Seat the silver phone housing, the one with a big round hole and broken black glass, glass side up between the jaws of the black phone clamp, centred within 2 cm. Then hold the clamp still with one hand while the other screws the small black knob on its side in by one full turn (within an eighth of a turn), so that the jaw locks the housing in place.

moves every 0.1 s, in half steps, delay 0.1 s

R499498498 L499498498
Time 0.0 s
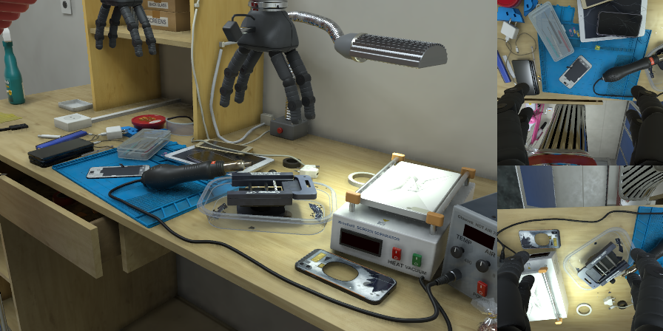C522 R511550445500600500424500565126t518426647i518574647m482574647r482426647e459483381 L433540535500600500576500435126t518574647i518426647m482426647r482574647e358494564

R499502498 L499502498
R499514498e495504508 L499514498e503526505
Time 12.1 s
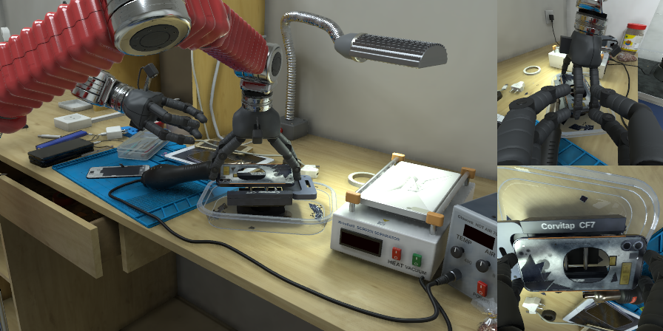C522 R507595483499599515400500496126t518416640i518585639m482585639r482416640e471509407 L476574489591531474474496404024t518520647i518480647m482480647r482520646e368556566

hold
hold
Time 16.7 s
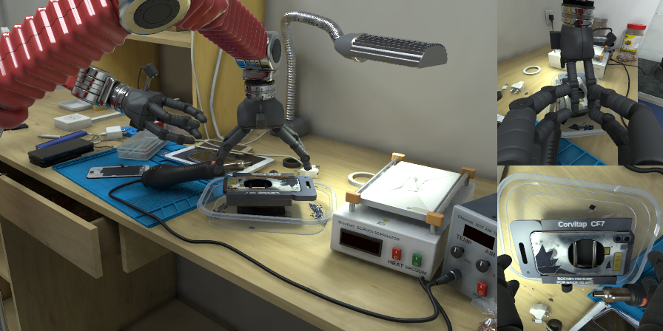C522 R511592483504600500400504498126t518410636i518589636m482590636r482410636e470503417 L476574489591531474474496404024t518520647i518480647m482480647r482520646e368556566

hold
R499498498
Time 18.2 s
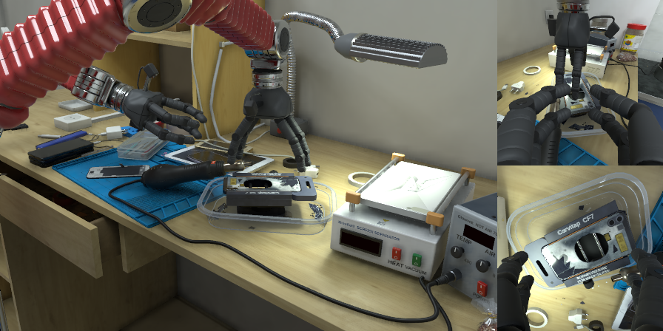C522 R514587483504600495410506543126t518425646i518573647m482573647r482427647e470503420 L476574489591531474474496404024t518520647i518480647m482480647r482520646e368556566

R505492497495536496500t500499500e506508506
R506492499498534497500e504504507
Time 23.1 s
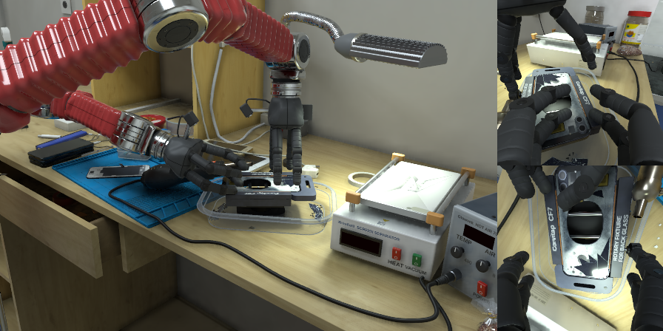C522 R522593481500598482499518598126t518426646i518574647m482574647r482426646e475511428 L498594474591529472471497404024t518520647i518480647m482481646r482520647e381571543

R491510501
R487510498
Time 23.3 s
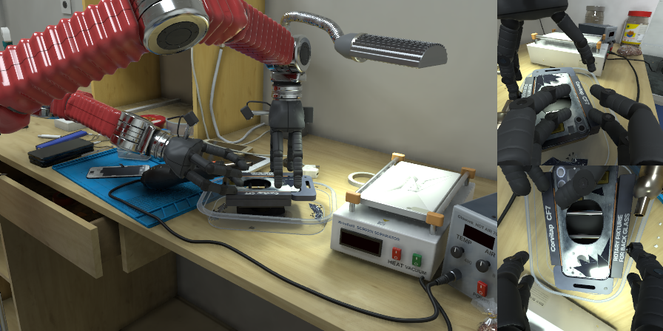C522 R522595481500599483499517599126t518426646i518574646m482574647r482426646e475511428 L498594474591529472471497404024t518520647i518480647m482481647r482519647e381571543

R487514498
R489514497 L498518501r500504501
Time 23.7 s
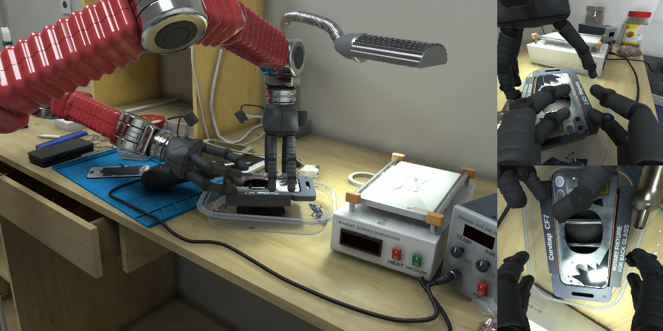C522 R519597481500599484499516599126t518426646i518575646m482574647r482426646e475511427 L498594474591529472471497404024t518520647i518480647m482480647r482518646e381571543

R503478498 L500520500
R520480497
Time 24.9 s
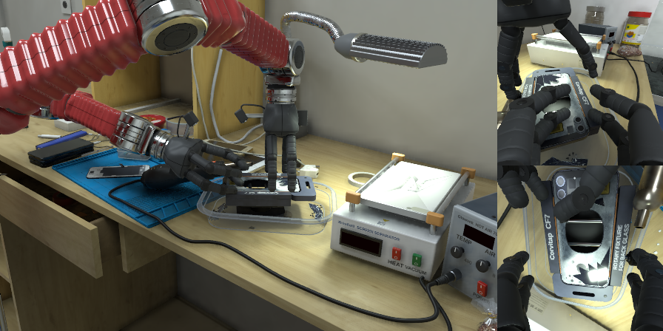C522 R519596481500599484499516599126t518426646i518575646m482574647r482426646e475511426 L498594474591529472471497404024t518520647i518480647m482479646r482519646e381571543

R504480500i500498501
R518480498i500499500 Lm500499501r500506502
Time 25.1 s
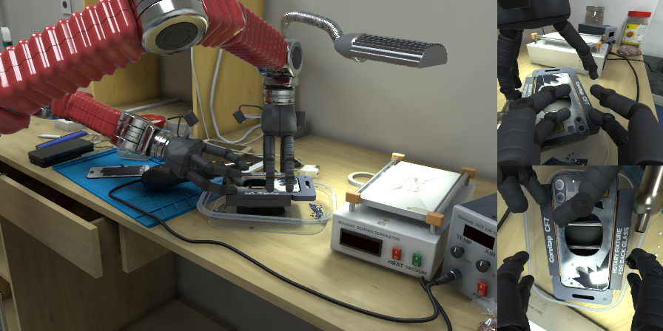C522 R518596481500599484499516599126t518426646i518574647m482574647r482426646e475511426 L498594474591529472471497404024t518520647i518480647m482480646r482520646e381571543

R516486499 Lm500499501
Ri500501500 L500520500
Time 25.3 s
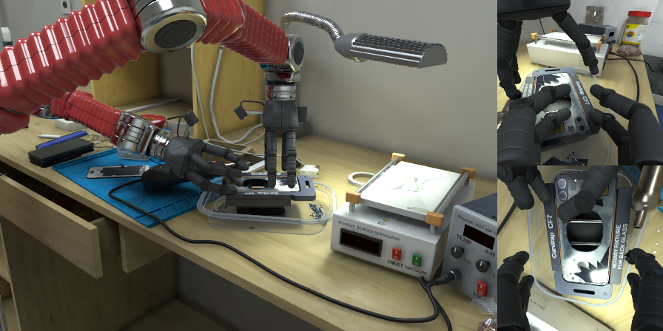C522 R520594480500599483499517599126t518426646i518573647m482574647r482426646e475510427 L498594474591529472471497404024t518520647i518480647m482480646r482520647e381571543

R502498499
hold
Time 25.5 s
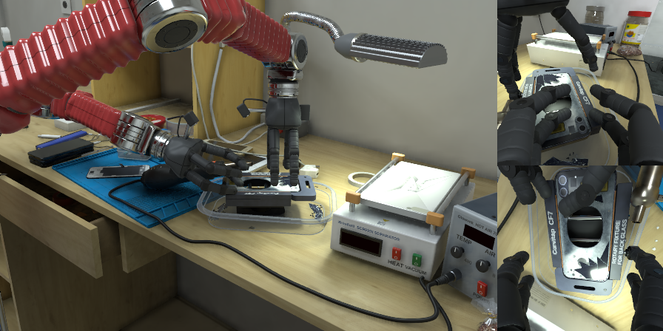C522 R521593481500599483499517599126t518426646i518573647m482574647r482426646e475510427 L498594474591529472471497404024t518520647i518480647m482481646r482520647e381571543

hold
Lm500498501
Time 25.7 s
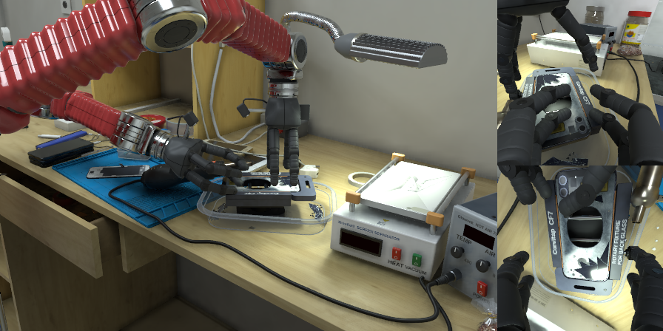C522 R521593480500599483499517599126t518426646i518574647m482574647r482426646e475510427 L498594474591529472471497404024t518520647i518480647m482481646r482520647e381571543

R504500500 Lr500505502
R504502500
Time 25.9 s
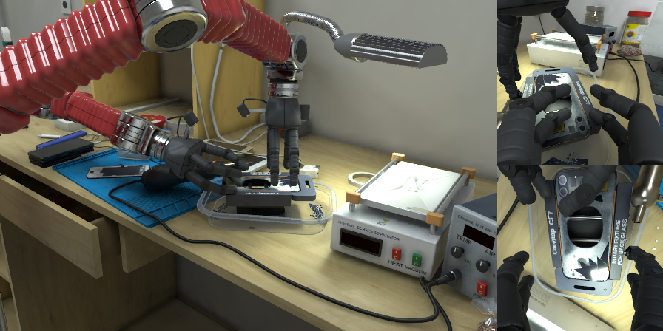C522 R521593481500599483499517599126t518426646i518574647m482574647r482426646e475510427 L498594474591529472471497404024t518520647i518480647m482481646r482521647e381571543

hold
R502500499 Lm500497501
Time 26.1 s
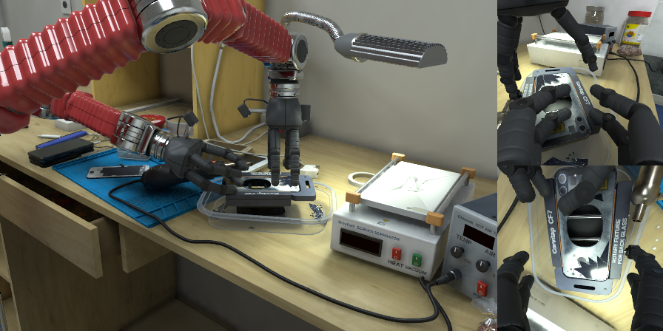C522 R521593481500599483499517599126t518426646i518574647m482574647r482426646e475511427 L498594474591529472471497404024t518520647i518480647m482481647r482520647e381571543

hold
hold
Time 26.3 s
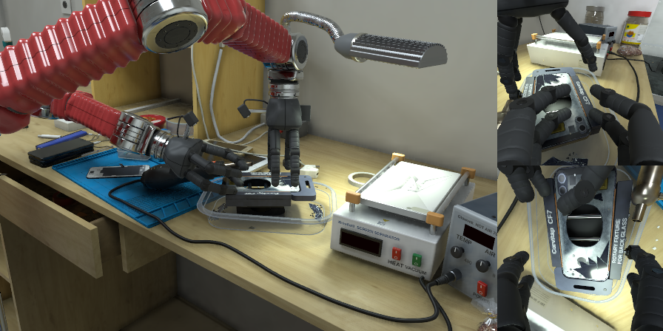C522 R521593481500599483499517599126t518426646i518574647m482574647r482426646e475511427 L498594474591529472471497404024t518520647i518480647m482481647r482520647e381571543

R509502499 Lr500504501
R515504498
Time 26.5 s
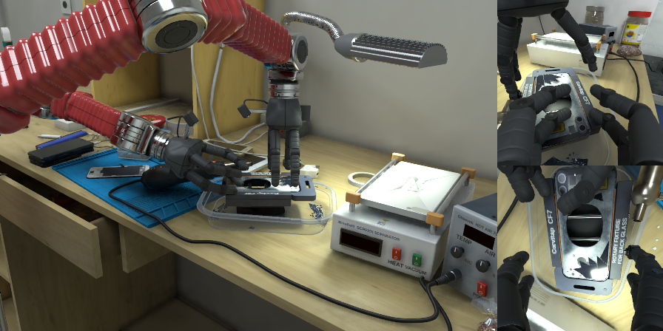C522 R521593481500599483499517599126t518426646i518574647m482574647r482426646e475511427 L498594474591529472471497404024t518520647i518480647m482481647r482520647e381571543

R509508499
R499510498 Lm500497501
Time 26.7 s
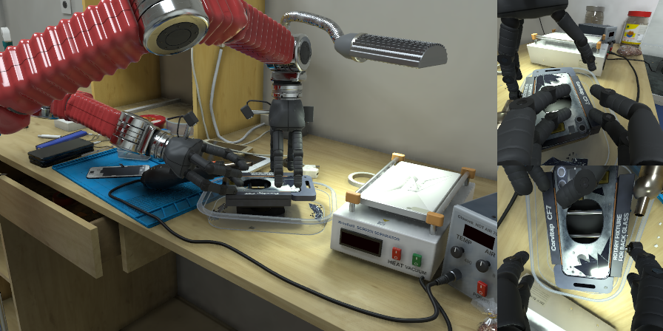C522 R523594480500599483499517599126t518426646i518574647m482574647r482426646e475511428 L498594474591529472471497404024t518520647i518480647m482480647r482520647e381571543

R492510498
R489510497i500499500
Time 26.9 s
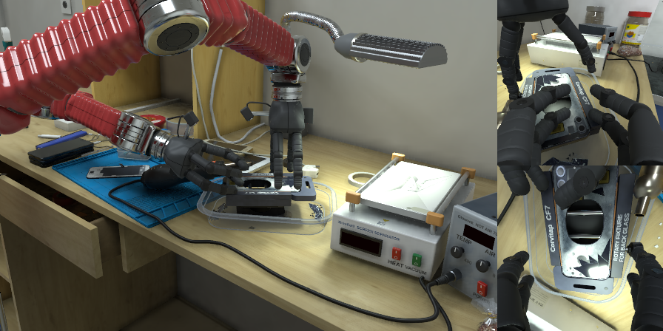C522 R522595481500599484499516599126t518426646i518575647m482574647r482426646e475512428 L498594474591529472471497404024t518520647i518480647m482479647r482520647e381571543

R487514498
R487518498i500498500 Lm500499500
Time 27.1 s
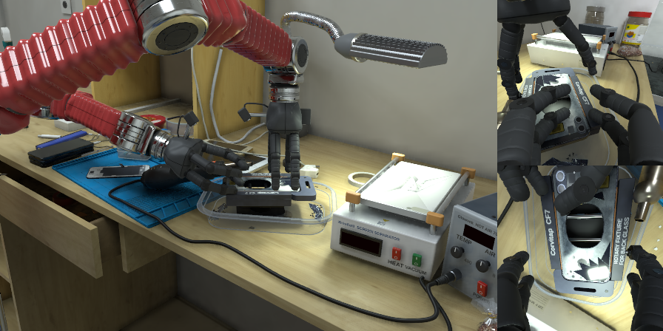C522 R521595481500599485499515599126t518426646i518576646m482574647r482426646e475511427 L498594474592529472471497404024t518520647i518480647m482479647r482520646e381571543

R489508497i500497501
R493492497 Lr500506502
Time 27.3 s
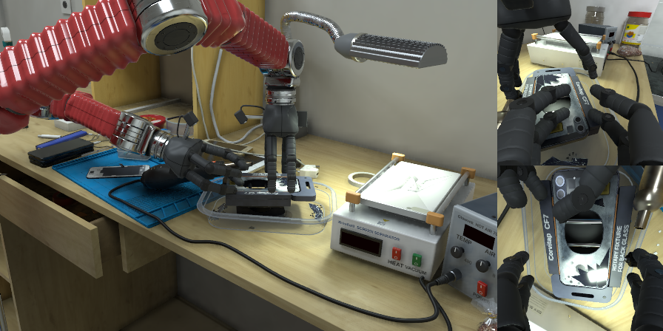C522 R519597481500599484499516599126t518426646i518575646m482574647r482426646e475511426 L498594474591529472471497404024t518520647i518480647m482478647r482519646e381571543

R506480499 Lm500500499
R518480498
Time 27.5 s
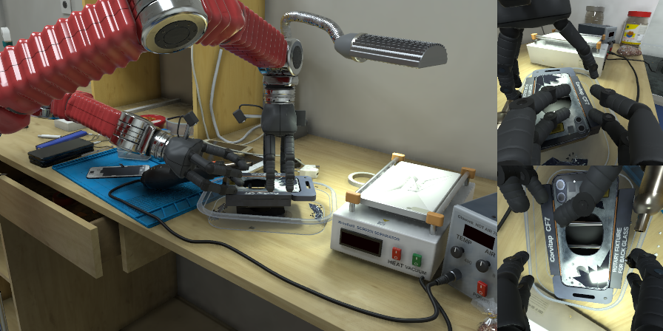C522 R519595480500599484499516599126t518426646i518574647m482574647r482426646e475511426 L498594474591529472471497404024t518520647i518480647m482479647r482520646e381571543

R525490499i500501500
R521502499i500501500
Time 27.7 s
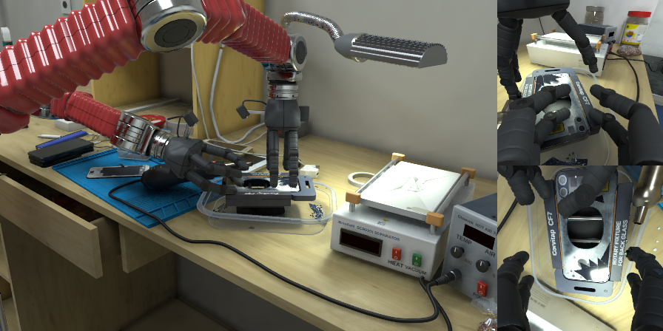C522 R521593480500599483499517599126t518426646i518573647m482574647r482426646e475510427 L498594474591529472471497404024t518520647i518480647m482479646r482520646e381571543

R509508499 Lm500500501r500505502
R498510501
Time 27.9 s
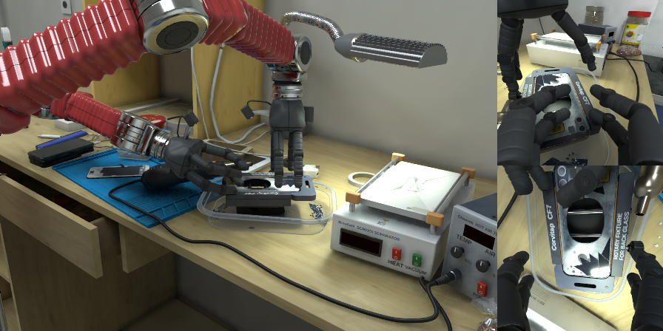C522 R523594480500599483499517599126t518426646i518574647m482574647r482426646e475511428 L498594474591529472471497404024t518520647i518480647m482479646r482520646e381571543

R492510498 Lm500501501
R489512497i500499500
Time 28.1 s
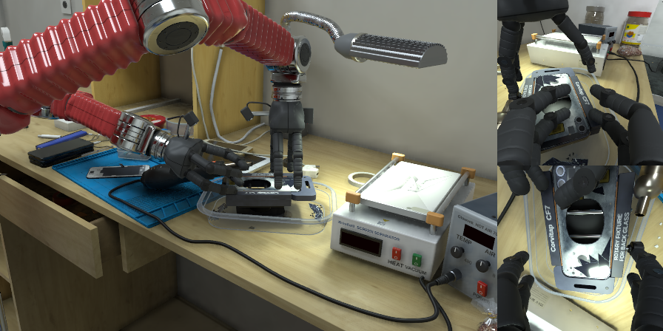C522 R522595481500599484499516599126t518426646i518575647m482574647r482426646e475511428 L498594474591529472471497404024t518520647i518480647m482479647r482520647e381571543

R487514498
R487516498
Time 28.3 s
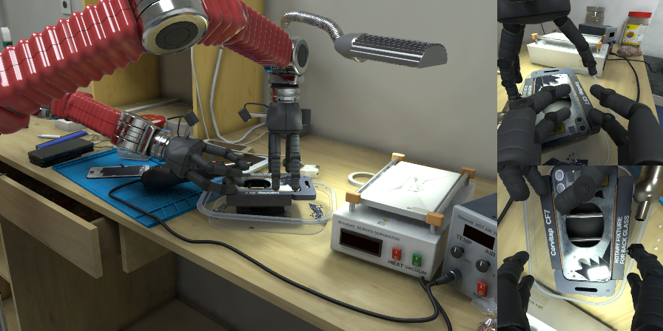C522 R521595481500599485500515599126t518426646i518576646m482574647r482426646e475511427 L498594474592529472471497404024t518520647i518480647m482480647r482520647e381571543

R486508497i500497501
R491498496i500495502 Lm500500499
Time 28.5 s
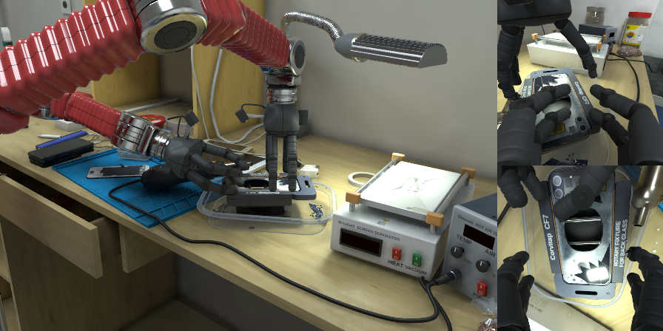C522 R519596481500599486499514599126t518426646i518577645m482574647r482426646e475511426 L498594474592529472471497404024t518520647i518480647m482480647r482520647e381571543

R508488498 Lr500505501
R521482499
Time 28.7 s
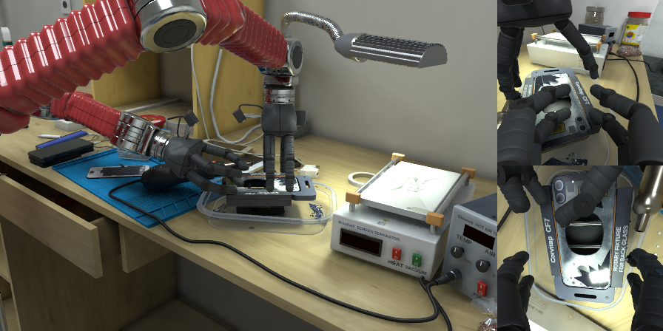C522 R519596480500599484499516599126t518426646i518575646m482574647r482426646e475510426 L498594474591529472471497404024t518520647i518480647m482480647r482521647e381571543

R523490500i500498501 Lr500504501
R519500500i500500501e506512506
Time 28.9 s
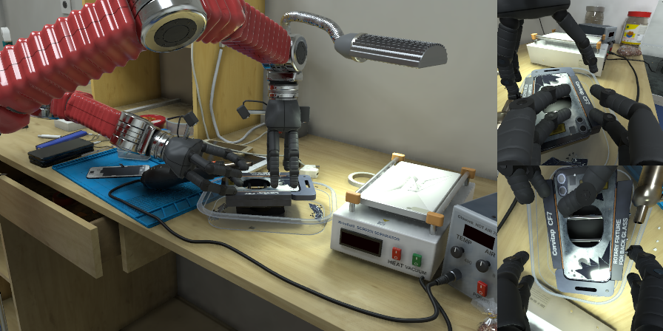C522 R521594480500599484499516599126t518426646i518573647m482574647r482426646e475510427 L498594474591529472471497404024t518520647i518480647m482481646r482521647e381571543

R509506499i500501500 Lr500503501
R499510498 Lm500499501
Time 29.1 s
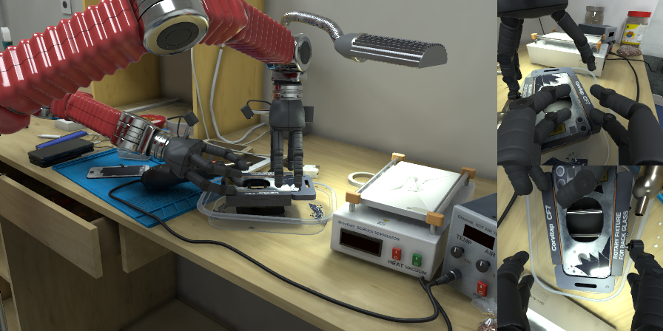C522 R523594480500599483499517599126t518426646i518573647m482574647r482426646e475511428 L498594474591529472471497404024t518520647i518480647m482481646r482521647e381571543

R492510498i500501499
R487512498
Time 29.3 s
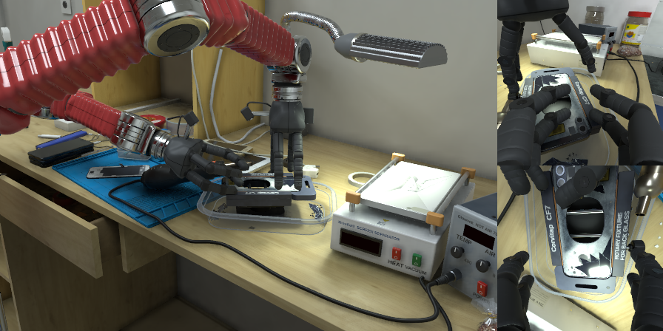C522 R522595481500599484499516599126t518426647i518574647m482574647r482426646e475512428 L498594474591529472471497404024t518520647i518480647m482480646r482521646e381571543

R487516498
R487516498 Lr500503501
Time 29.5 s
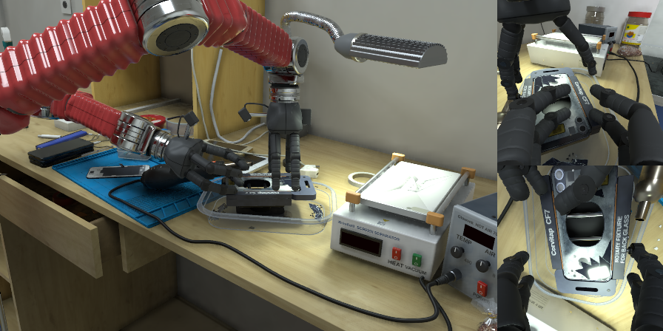C522 R521595481501599485500515599126t518426647i518576645m482574647r482426646e475512427 L498594474591529472471497404024t518520647i518480647m482480647r482520646e381571543

R486508497i500497501
R489498497i500496502
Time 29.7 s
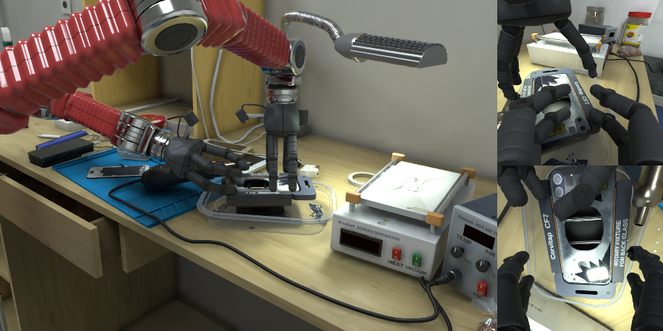C522 R520596481500599486499514599126t518426647i518578645m482574647r482426646e475511426 L498594474591529472471497404024t518520647i518480647m482480647r482520646e381571543

R506488499i500495503
R518482498i500497502
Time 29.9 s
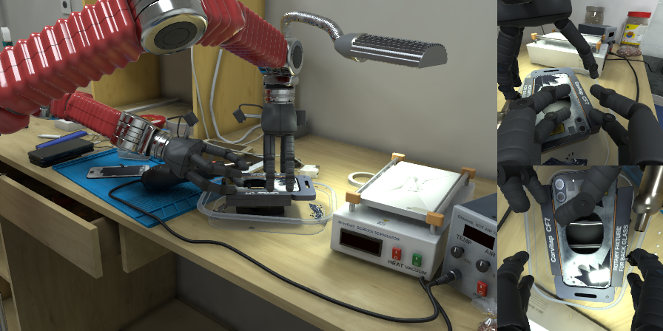C522 R519596480500599485499515599126t518426646i518576646m482574647r482426646e475511425 L498594474591529472471497404024t518520647i518480647m482480647r482520646e381571543

R516488499i500499500 Lr500503502
hold
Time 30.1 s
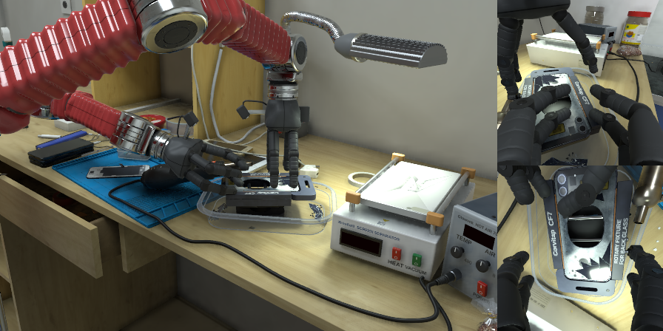C522 R521593480500599484499516599126t518426646i518573647m482574647r482426646e475511426 L498594474591529472471497404024t518520647i518480647m482480647r482520646e381571543

R502498499i500501499
hold
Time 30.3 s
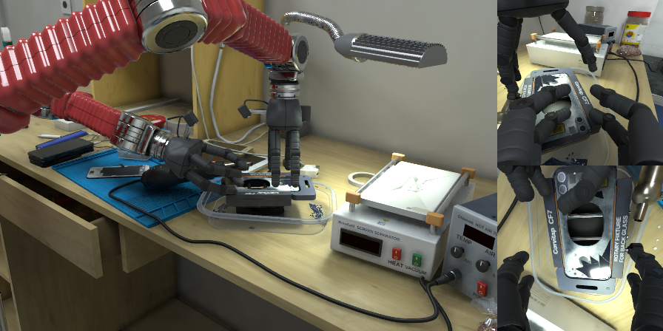C522 R521593480500599483499517599126t518426646i518573647m482574647r482426646e475511427 L498594474591529471471497404024t518520647i518480647m482480647r482520647e381571543

hold
hold
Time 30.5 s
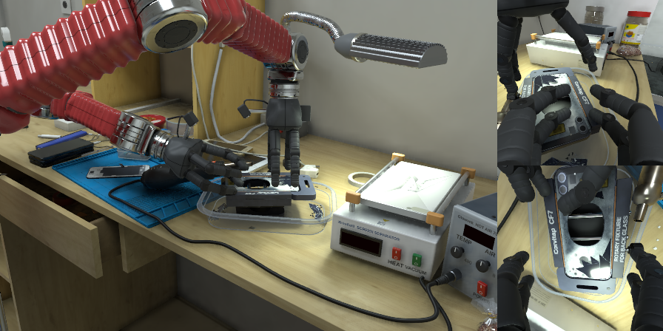C522 R521593480500599483499517599126t518426647i518574646m482574647r482426646e475511427 L498594474591529471471497404024t518520647i518480647m482480647r482520647e381571543

R508502502500496500500 Lm500500499
R514504503498494501500
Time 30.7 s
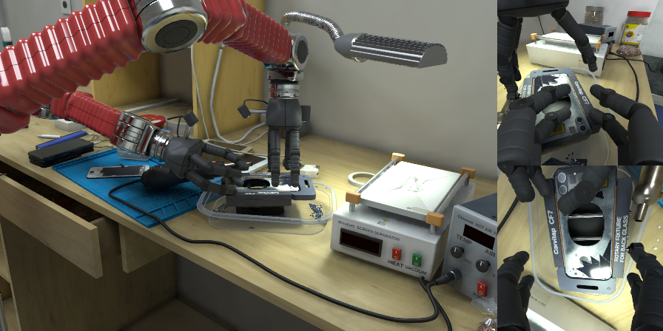C522 R521593480500599483499517599126t518426647i518574646m482574647r482426646e475511427 L498594474591529471471497404024t518520647i518480647m482480647r482520647e381571543

R507508503
R498512501500498500500 Lr500502501
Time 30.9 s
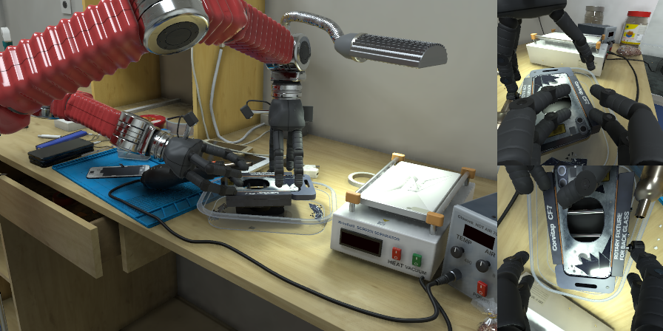C522 R523594481500598482497518598126t518426647i518574646m482574647r482426646e475511428 L498594474591529471471497404024t518520647i518480647m482480646r482521647e381571543

R492512498
R489512497 Lm500500501
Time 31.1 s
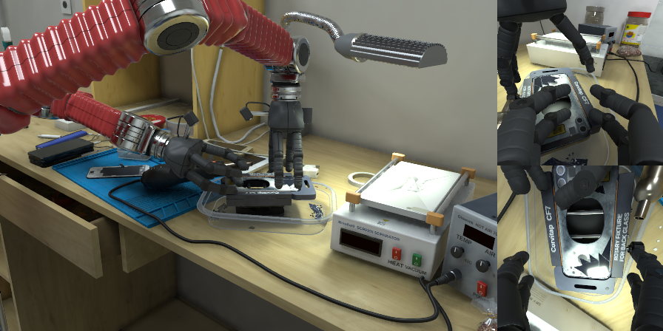C522 R522595481501599483496517598126t518426647i518575646m482574647r482426646e475511428 L498594474591529471471497404024t518520647i518480647m482480646r482520647e381571543

R487516498i500499501
R487518498
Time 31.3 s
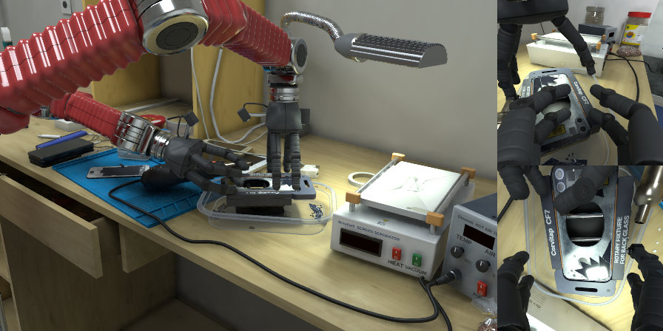C522 R521595481501599484496516599126t518426647i518576645m482574647r482426646e475511427 L498594474591529472471497404024t518520647i518480647m482480646r482520647e381571543

R486510497i500497502
R488500496i500495502 Lr500502500
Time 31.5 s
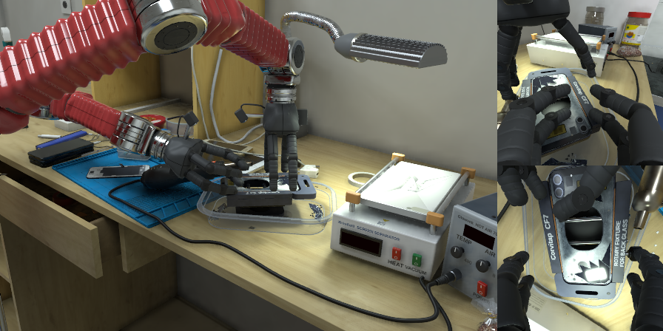C522 R519596481501599485496515599126t518426647i518578645m482574647r482426646e475511426 L498594474591529472471497404024t518520647i518480647m482480647r482520647e381571543

R506488499i500494503
R521482499i500497501
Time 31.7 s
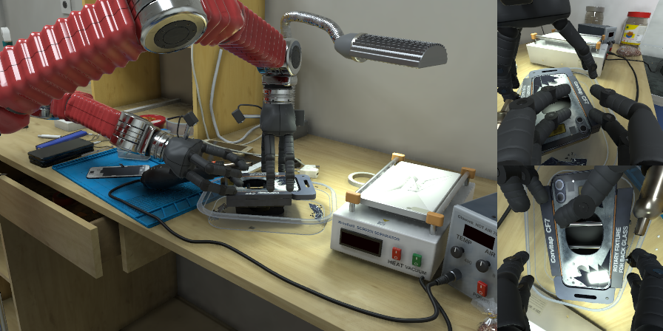C522 R518595481501599484496516599126t518426646i518574647m482574647r482426646e475510426 L498594474591529471471497404024t518520647i518480647m482481647r482521647e381571543

R523490500i500501500 Lm500499500
R519500500i500501499
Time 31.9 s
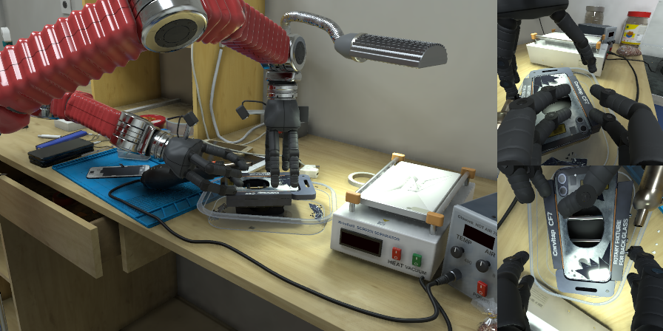C522 R521594481501599483496517598126t518426646i518572647m482574647r482426646e475510427 L498594474591529471471497404024t518520647i518480647m482481647r482521646e381571543

R509508499
R499510498
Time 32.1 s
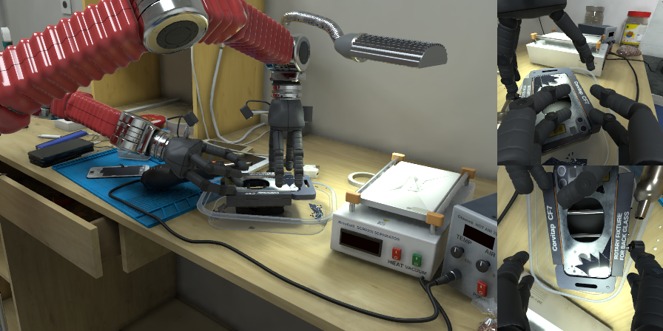C522 R522594481501598483496517598126t518426647i518573647m482574647r482426646e475511428 L498594474591529471471497404024t518520647i518480647m482481646r482521646e381571543

R492510498 Lm500499500
R487512498
